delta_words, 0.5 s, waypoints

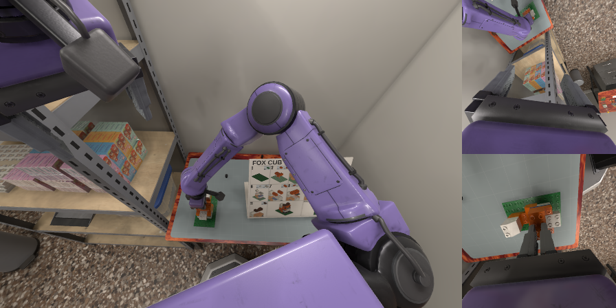R -123 650 248, 0 100 0, -5 0 -100, 11. L -168 136 159, -22 95 20, -69 -1 -73, 94. Base. Camera 756, 0 78 63, 100 0 0

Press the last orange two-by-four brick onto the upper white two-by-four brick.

R up 4 tipaway 0 open 1 L left 1 away 3 tipaway 0 B500500500
